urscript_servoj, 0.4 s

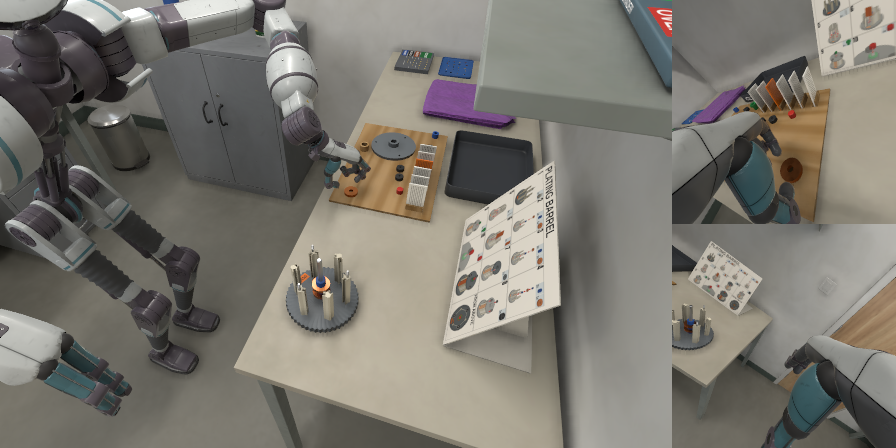R joints 26 66 36 129 72 -98 23, 515 -496 340, 0 0 -100, 100 0 0, 119, tips 21 -14 152, 30 130 154, 6 130 155. L joints 120 58 -118 118 39 -74 113, 688 300 45, 5 -4 -100, -81 -59 -2, 30, tips 24 -23 134, 24 -93 136, 9 -54 93. Torso joints 443. Base. Camera 915 -585 844, -20 65 -73, 96 27 -2
servoj([0.4543, 1.1516, 0.6226, 2.2470, 1.2647, -1.7136, 0.4011]) # right
rq_move(0) # right
set_thumb([0.021, -0.014, 0.152]) # right
set_index([0.030, 0.130, 0.154]) # right
set_middle([0.006, 0.130, 0.155]) # right
servoj([2.0862, 1.0094, -2.0550, 2.0638, 0.6813, -1.2972, 1.9766]) # left
rq_move(191) # left
set_thumb([0.024, -0.023, 0.134]) # left
set_index([0.024, -0.093, 0.136]) # left
set_middle([0.009, -0.054, 0.093]) # left
set_torso([0.443])
set_base([0.000, 0.000, 0.0000])

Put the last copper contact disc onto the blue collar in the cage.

servoj([0.4526, 1.1498, 0.6228, 2.2475, 1.2633, -1.7138, 0.4003]) # right
servoj([2.0468, 0.9785, -2.0657, 2.0064, 0.6531, -1.2685, 1.9865]) # left
rq_move(190) # left
set_index([0.025, -0.093, 0.136]) # left
set_base([0.000, 0.000, -0.0001])
